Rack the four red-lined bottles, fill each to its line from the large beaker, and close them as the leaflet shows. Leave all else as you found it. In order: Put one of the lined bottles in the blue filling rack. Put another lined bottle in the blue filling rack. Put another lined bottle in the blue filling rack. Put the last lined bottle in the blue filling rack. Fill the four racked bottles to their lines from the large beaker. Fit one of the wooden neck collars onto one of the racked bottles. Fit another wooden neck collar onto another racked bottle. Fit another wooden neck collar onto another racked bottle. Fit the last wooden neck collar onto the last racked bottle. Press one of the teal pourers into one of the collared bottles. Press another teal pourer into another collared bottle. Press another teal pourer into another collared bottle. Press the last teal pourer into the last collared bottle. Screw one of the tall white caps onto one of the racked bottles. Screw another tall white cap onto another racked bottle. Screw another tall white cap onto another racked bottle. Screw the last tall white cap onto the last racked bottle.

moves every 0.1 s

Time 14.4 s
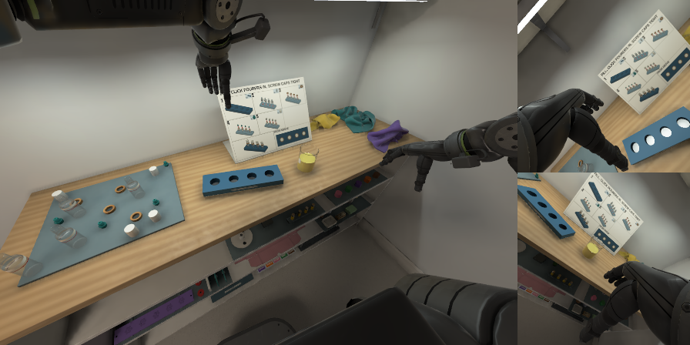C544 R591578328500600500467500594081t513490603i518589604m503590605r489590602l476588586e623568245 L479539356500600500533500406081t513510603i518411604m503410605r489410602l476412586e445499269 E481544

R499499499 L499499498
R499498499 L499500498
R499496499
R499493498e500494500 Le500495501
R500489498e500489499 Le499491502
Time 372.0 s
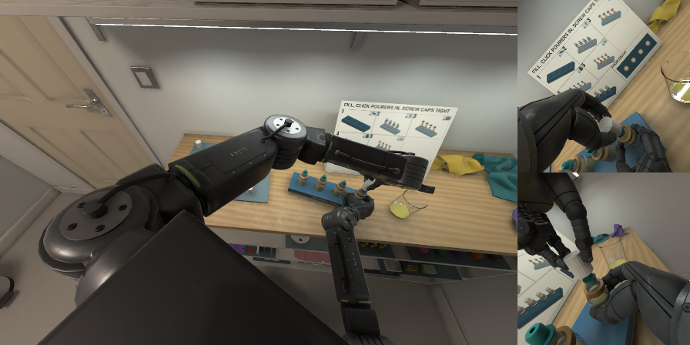C553 R594641330527545585595500470029t513518604i520559605m505559605r491536547l482535542e555624225 L594622331500600500469500405019t512478605i520446605m505447605r491464547l482465543e512565320 E536552

L499507499
L499508499
L499508499
L499508499
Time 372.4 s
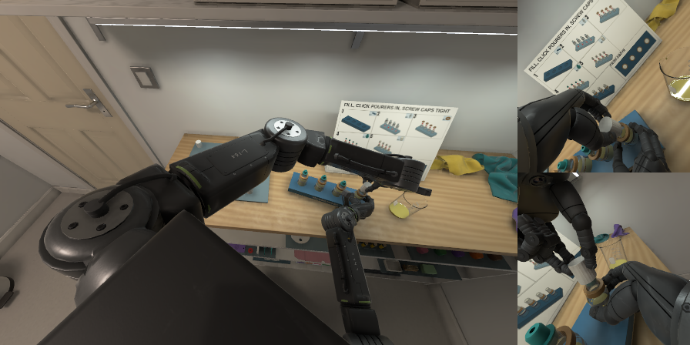C553 R594641330527545585595500470029t513518604i520559605m505559605r491536547l482535542e555624225 L594624331500600500469500405019t512478604i520446605m505447605r491464547l482465543e512566319 E536552

L499507499
L499499499t502476492i498511496m500512495
Lt502475491i498512496m500513494
hold
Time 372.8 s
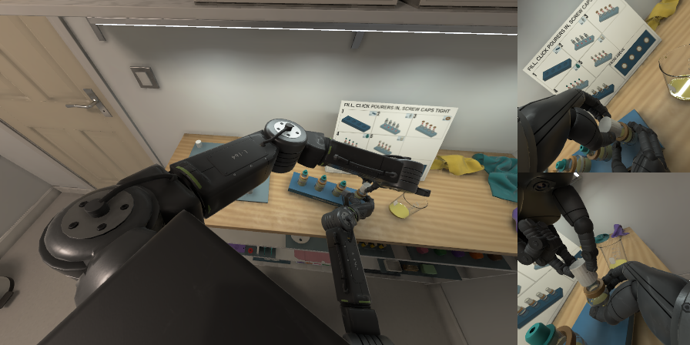C553 R594641330527545585595500470029t513518604i520559605m505559605r491536547l482535542e555624225 L594625331500600500469500405019t511478604i520446605m506446606r491464547l482465543e512567319 E536552

Lt503475491
hold
hold
Lt503479493i499510497m499512495
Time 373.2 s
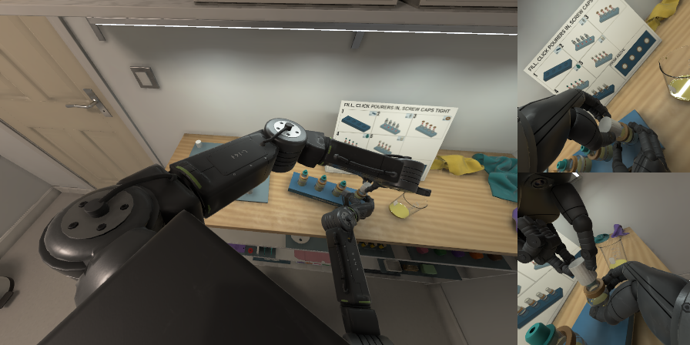C553 R594641330527545585595500470029t513518604i520559605m505559605r491536547l482535542e555624225 L594625331500600500469500405019t511478604i520446605m506446606r491464547l482465543e512566319 E536552

hold
L498500500
hold
L499500501
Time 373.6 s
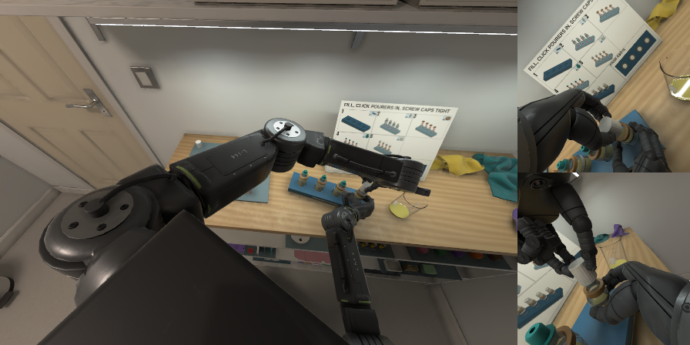C553 R594641330527545585595500470029t513518604i520559605m505559605r491536547l482535542e555624225 L594625332500600500469500405019t512478604i520446605m505446606r491464547l482465543e512566319 E536552

L500500500
L501500500
L501500498
hold
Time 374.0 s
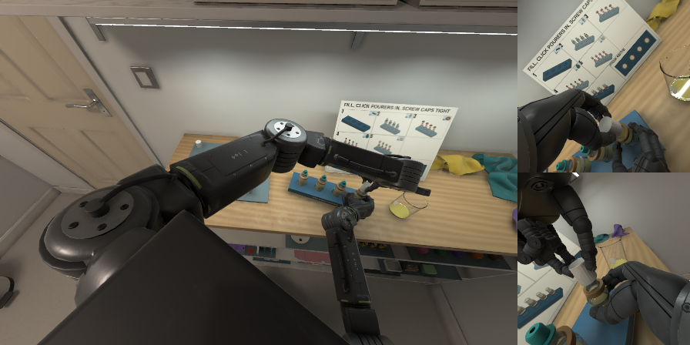C553 R594641330527545585595500470029t513518604i520559605m505559605r491536547l482535542e555624225 L594625332500600500469500405019t512478604i520446605m505446606r491464547l482465543e512567319 E536552

L500500497
L499500497
L498500498
L497500499
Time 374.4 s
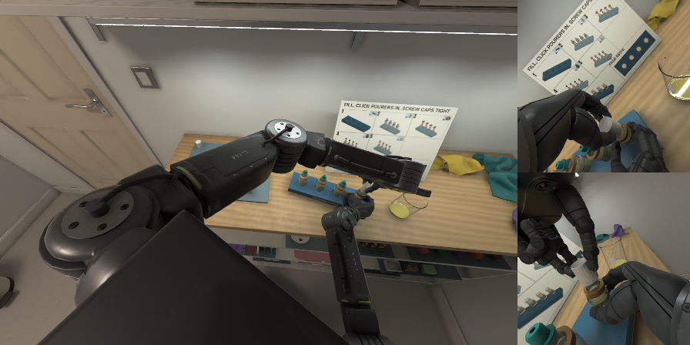C553 R594641330527545585595500470029t513518604i520559605m505559605r491536547l482535542e555624225 L594625331500600500469500405019t512478604i520446605m505446606r491464547l482465543e512567319 E536552

L497500500
Rt500529490m500486495 L498500501
L499500500
L500500500
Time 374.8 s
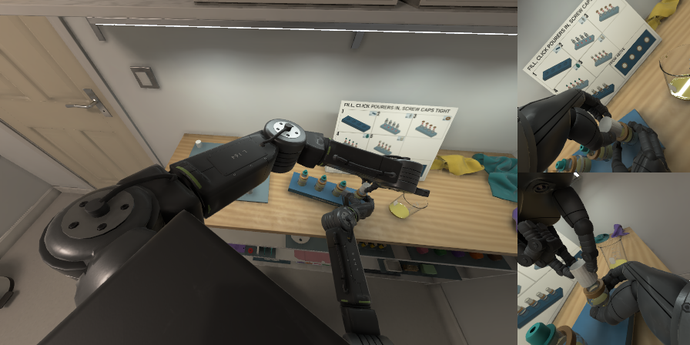C553 R594641330527545585595500470029t512518604i520559605m505559605r491536547l482535542e555624225 L594625331500600500469500405019t512478604i520446605m505446606r491464547l482465543e512567319 E536552

L500500499
L500500499
hold
hold
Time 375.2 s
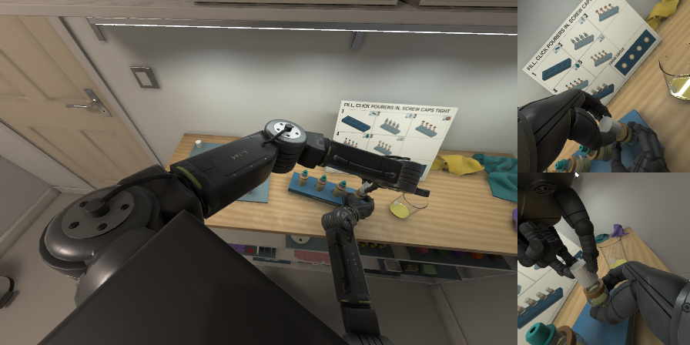C553 R594641330527545585595500470029t512518604i520559605m506559605r491536547l482535542e555624225 L594626331500600500469500405019t512478604i520446605m505446606r491464547l482465543e512567319 E536552

L499501499
L499503499
L499505499
L500505499
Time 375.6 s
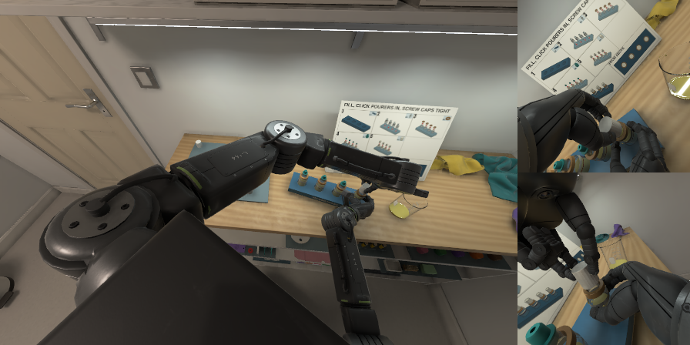C553 R594641330527545585595500470029t512518604i520559605m506559605r491536547l482535542e555624225 L594627331500600500469500405019t512478604i520446605m505446606r491464547l482465543e512567319 E536552

Rt502530490
hold
L499499499t504476492i498512496m500513495
Lt504473490i497513495m499514494
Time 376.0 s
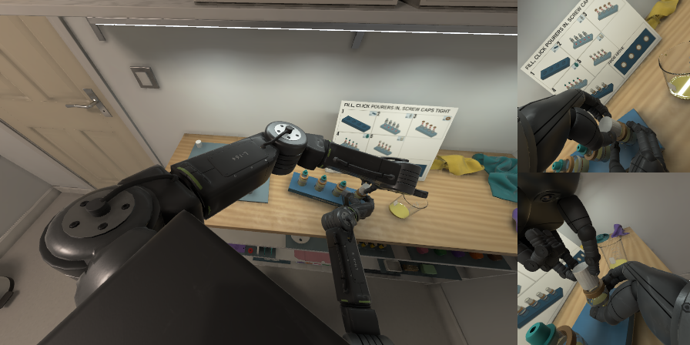C553 R594642330527545585595500470029t513518604i520559605m506559605r491536547l482535542e555624225 L594627332500600500469500405019t513478604i520447605m506447606r491464547l482465543e512568318 E536552

Lm499514494
hold
R500499499
hold
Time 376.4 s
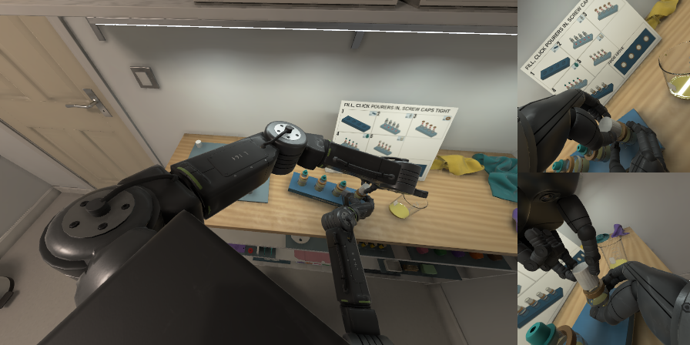C553 R594641330527545585595500470029t512518604i520559605m506559605r491536547l482535542e555624225 L594627332500600500469500405019t513478605i519447605m505447605r491464547l482465543e512568318 E536552

Lt503474490m500513494
L499500499500502500500t502480494i499509497m500510496
L499499498500505500500t502481494
L499500499500517500500m500509496
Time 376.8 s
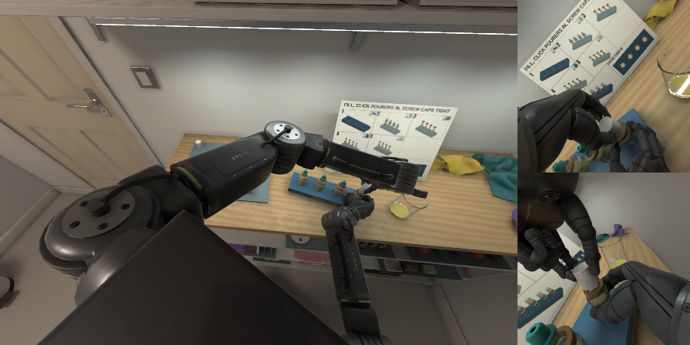C553 R594641331527545585595500470029t512518604i520559605m506559605r491536547l482535542e555624225 L594627332500600500468500405019t513478605i519446605m505447606r491464547l482465543e512568319 E536552

L499500499499534500500t501482494i499509497
L499500499499550500500
L499500499499559500500t500480494i499510497m500510496e467495526
L499500499500563499500t500477493i499511497
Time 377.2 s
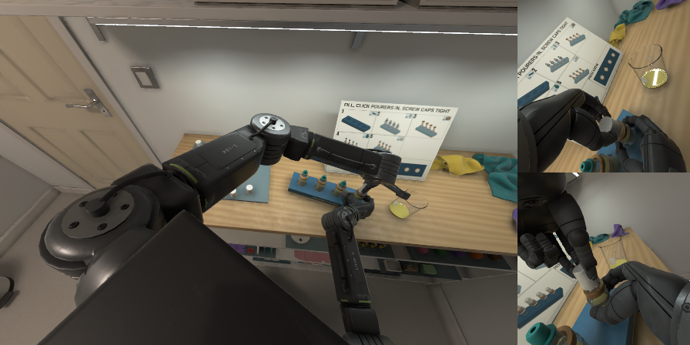C553 R594641330527545585595500470029t512518605i520559605m506559605r491536547l482535542e555624225 L594627331499600499426499433019t514479604i520446605m504447605r491464547l482465543e505567325 E536552

L499500499499564499500t500475491i498512496m500511495
L499500499499564499500i498512496
L499499500499564498500t500476492m500512495
Rt503530489i498486496 L500499501499564498500
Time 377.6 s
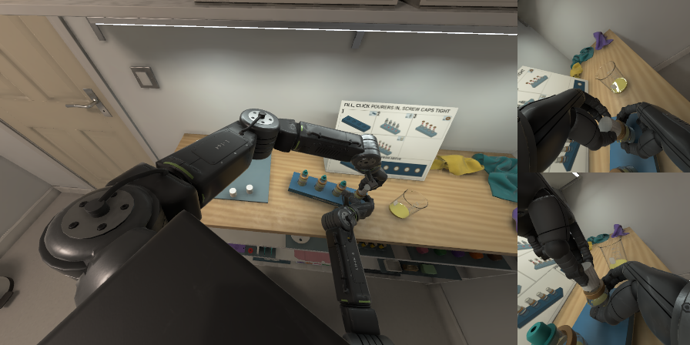C553 R594641331527545585595500470029t512518605i520559605m506559605r491536547l482535542e555624225 L594627331497600500400497494019t513478604i519446605m504447605r491464547l482465543e499567329 E536552

L500499501499564497500
L500499500499553497500
L500499497499535497500
L499499497499518498500
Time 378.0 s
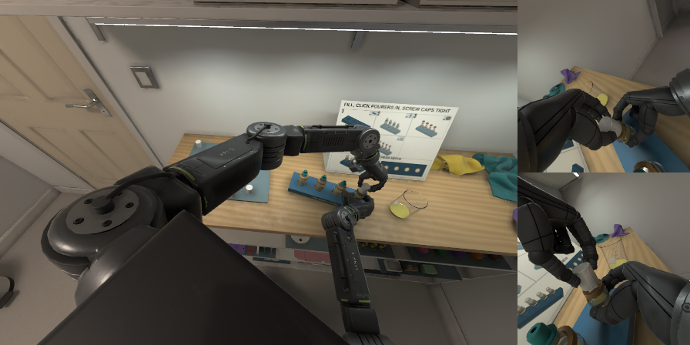C553 R594641331527545585595500470029t513518604i520559605m506559605r491536547l482535542e555624225 L594627331499600500410499544019t513478604i519446605m504447605r491464547l482465543e504571324 E536552

hold
Lt499484495i499509497m501509497
L499499499
hold
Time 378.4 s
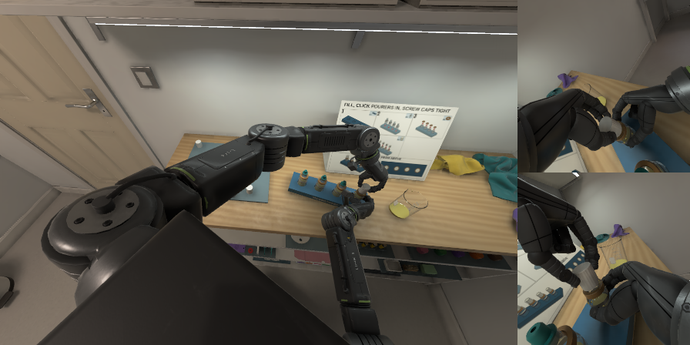C553 R594641330527545585595500470029t513518604i520559605m506559605r491536547l482535542e555624225 L594627331500600500412500547019t513478604i520446605m506446606r491464547l482465543e505572323 E536552

Lt499484495i499508497
L499499499500497500500t500492498i499504499m500504498
L499499499500493500500t501500500i499500500m499500500
L499499499501479500500t500501500i500499500m500499500e487493512
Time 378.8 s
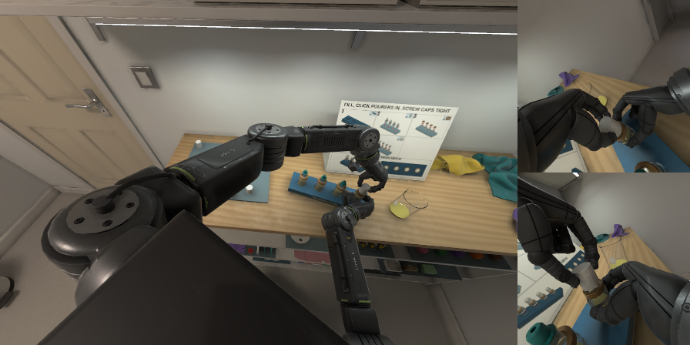C553 R594641330527545585595500470029t513518604i520559605m506559605r491536547l482535542e555624225 L594627331500600500411500545021t512479604i520445605m506445606r491464547l482465543e504572324 E536552

L499500499501462501500t500501500i500498500m500499500
L498500498500447500500t500502500i500498500m500498500e480484518
L498500497499438499500t500503500i500497500m500497500e486488512
L498500497499433498500t500504500i500495500m500494500r500500502l500501502
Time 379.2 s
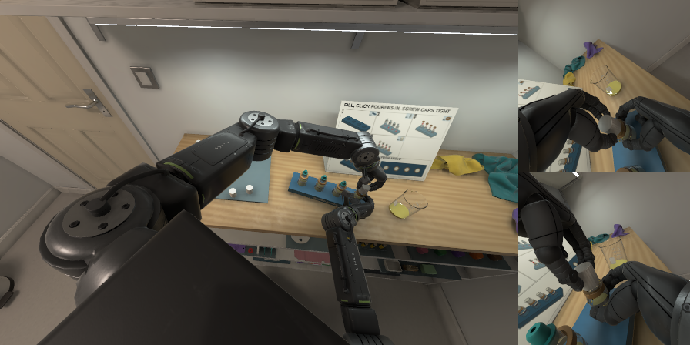C553 R594642330527545585595500470029t513518604i520559605m506559605r491536547l482535542e555624225 L594628332498600500400498492028t512482604i520441605m505442606r491464547l482465543e499568329 E536552

L500499497500430498500t500502500i500495500m500495499r500502505l500501504
L501499498501427498500m500497499r500503504l501502504
L502498499502426499500i500500499r500501504l500500502e535502475
L502498499502431499500i500501500r500499503l501501502
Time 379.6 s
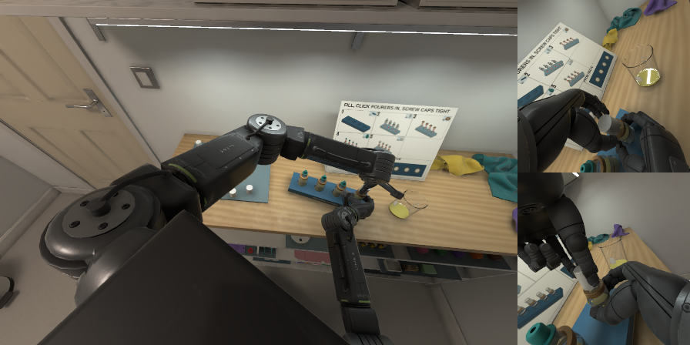C553 R594642330527545585595500470029t513518604i520559605m506559605r491536547l482535542e555624225 L594628331499600498432498426033t512483604i520438605m506438605r491466552l482467547e503568326 E536552

L501498498502446499500r500499503l500500501e536499472
L500498497502463500500r500500502l500500501
L499498498501479500500l500500502
Lr500501501
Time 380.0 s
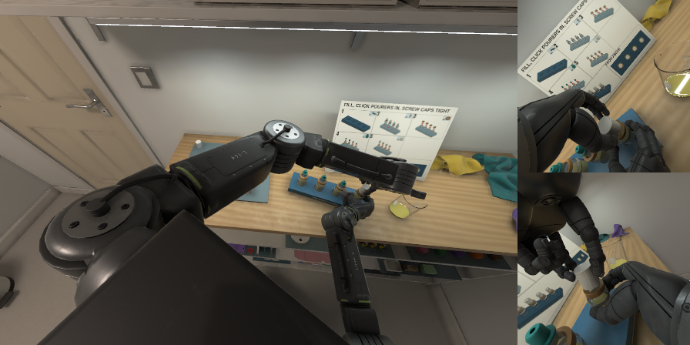C553 R594641331527545585595500470029t513518604i520559605m506559605r491536547l482535542e555624225 L594627331500600500467500406033t512483604i520438606m506438605r492465555l482467549e511568319 E536552

hold
hold
hold
L499500499500501500500t500498500i500502500m500502500
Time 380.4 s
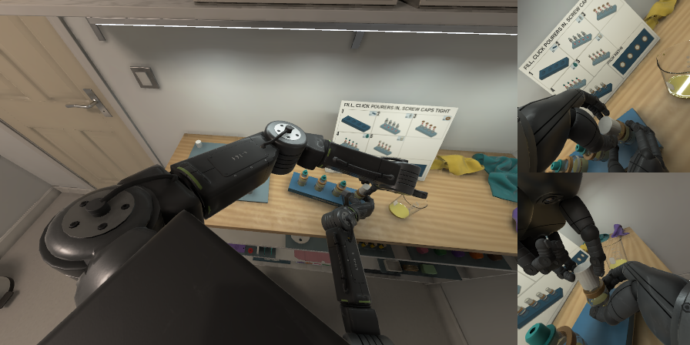C553 R594641331527545585595500470029t513518604i520559605m506559605r491536547l482535542e555624225 L594627331500600500468500405033t512483604i520438606m506438605r492466555l482467550e512568319 E536552

L499500499500502500500t500495500i500506500m500505500
L499500499500503500500
L499499499500503500500t500495500i500506500m500505500
L499499499500503500500t500501500i500506500m500505500
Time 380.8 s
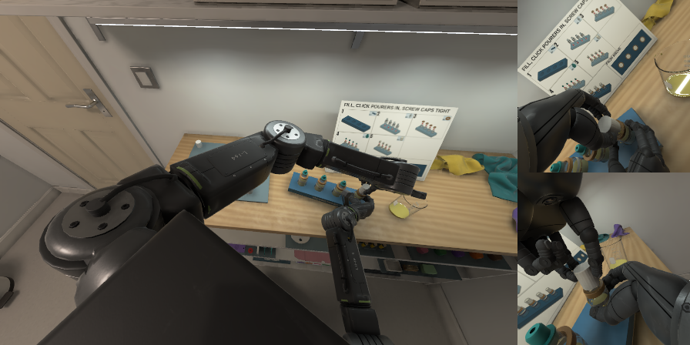C553 R594641331527545585595500470029t513518604i520559605m506559605r491536547l482535542e555624225 L594628331500600500466500406023t512479605i520444606m506443605r492466555l482467550e512568319 E536552

L499499499500506500500t500501500i500501500m500505500
L499500499500521500500t501494499i499503499m500501499
L499500499500539500500t501483496i499506498m500504498r500500498l500499498
L499500499500553500500t501480494i499508497m499505497l501500498e468494526
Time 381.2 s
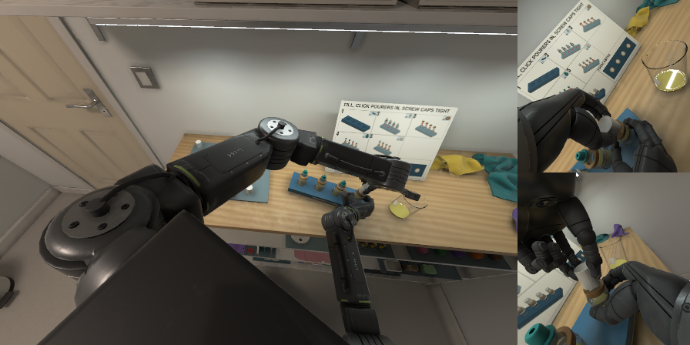C553 R594641331527545585595500470029t513518604i519559605m505559605r491536547l482535542e555624225 L594628331499600500445499417021t513478604i520445606m506445605r492466554l482467549e509568322 E536552

L498499500500560499500t501480494i499510497m499507497r500500497l501500498
L498499500500563499500t501479493i498512496m500509496l501500498
L499499500499564499500t502478492i498513496m500510496r500500498
L499499500499564499500r500500498l500500498
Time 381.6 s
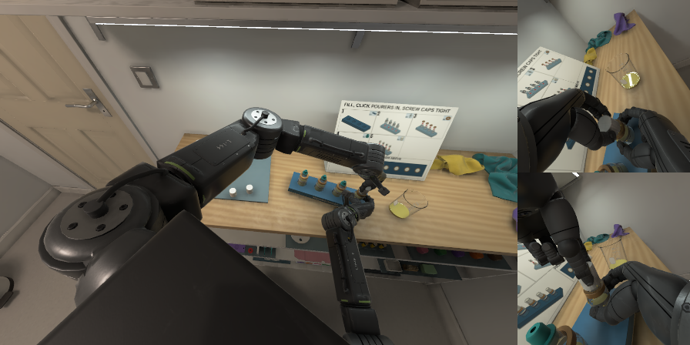C553 R594641330527545585595500470029t513518604i519559605m505559605r491536547l482535542e555624225 L594628331498600500405498468019t513477604i520445605m505445605r492466552l483467547e500566329 E536552

L500498501499564498500t501478492r500500498l500500498
L501498501499564498500r500500498
L501498501499561497500
L500498498499546497500r500499498l500499498
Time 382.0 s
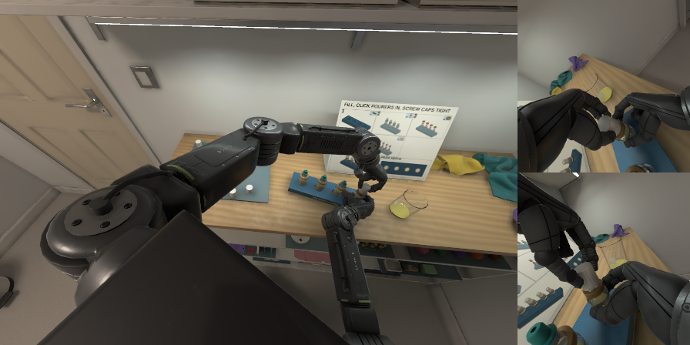C553 R594641330527545585595500470029t513518604i520559605m505559605r491536547l482535542e555624225 L594628332497600501403497525019t513477604i521445605m505445605r492466550l482467545e501570326 E536552

hold
hold
L499498498
Lr500499499l500499500
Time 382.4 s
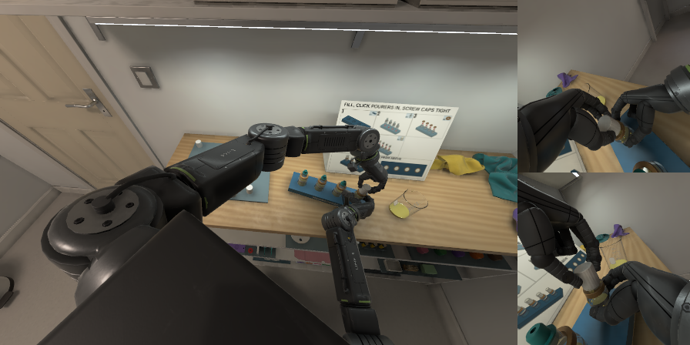C553 R594641330527545585595500470029t513518604i520559605m505559605r491536547l482535542e555624225 L594628331499600500412499547019t513477604i521445605m505445605r492465548l482466543e505572324 E536552

hold
hold
hold
hold
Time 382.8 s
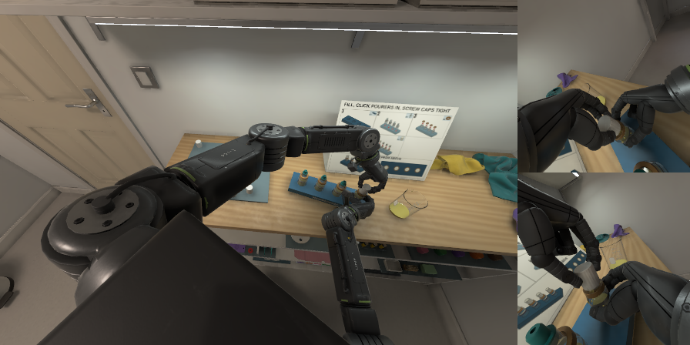C553 R594641330527545585595500470029t513518604i520559605m505559605r491536547l482535542e555624225 L594628331499600500412499547019t513477604i521445605m505445605r492465548l482465543e505572324 E536552

hold
hold
hold
L499498498500496499500t501489497i499507498m500505498
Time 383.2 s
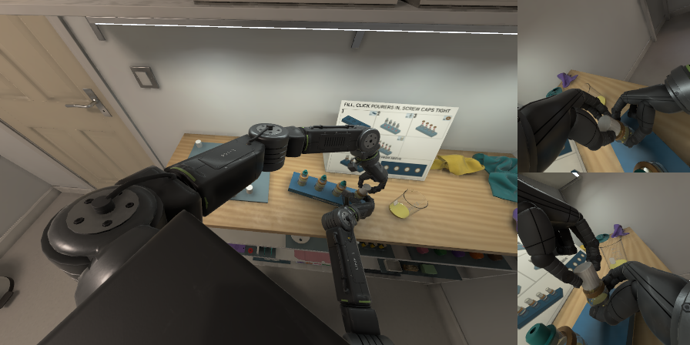C553 R594641330527545585595500470029t513518604i520559605m505559605r491536547l482535542e555624225 L594628331499600500412499547019t512477604i521445605m505445605r492465548l482465543e505572324 E536552

L499498498500489500500t501500500i500501500m500501500
L499498499500472500500t500501500i500499500m500499500e484490514
L499498499500455500500t500501500i500498500m500498500
L498499498500443500500t500501500i500498500m500498500e483483516
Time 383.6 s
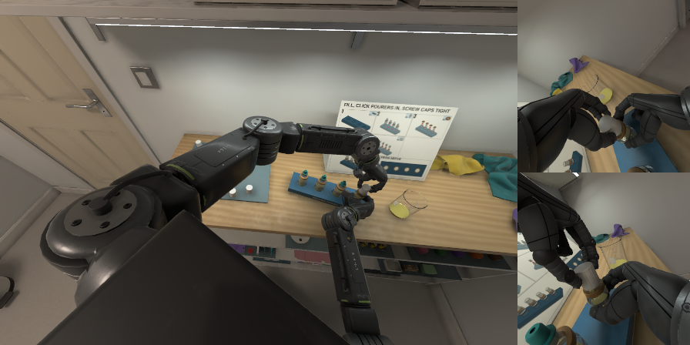C553 R594642330527545585595500470029t513518604i520559605m505559605r491536547l482535542e555624225 L594628331498600501402498518024t512479604i521442606m505443605r492465548l482465543e501570327 E536552

L498499497499437499500t500502500i500497500m500497500
L499499497499434498500t500504500i499495500m500496500r500500501l500500501
L501499498500431498500i499496499r500501505l501502503
L502498499501428498500i499498499l500502504
